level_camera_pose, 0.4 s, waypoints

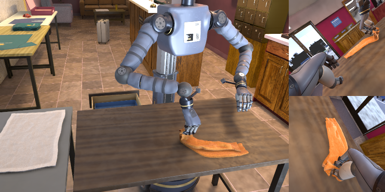R 238 699 995, -20 96 22, 64 29 -72, 3, tips 16 32 126, 22 49 125, 5 51 125, -12 47 122, -28 49 109. L 551 666 1165, -8 84 -53, 13 54 83, 36, tips 15 -21 124, 21 -72 125, 4 -72 125, -13 -73 122, -27 -75 109. Base. Camera 885, 1 46 89, 100 -2 0
R559675499480596522564529428003t500500500i500500500m500500500r500500500l500500500 L638666541492584447513554583036t500500500i500500500m500500500r500500500l500500500 B500500500

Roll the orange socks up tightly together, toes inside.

R566677492460582540558557442000t505548474i496476487m500488493 L638666541491584447513554583036m500499500
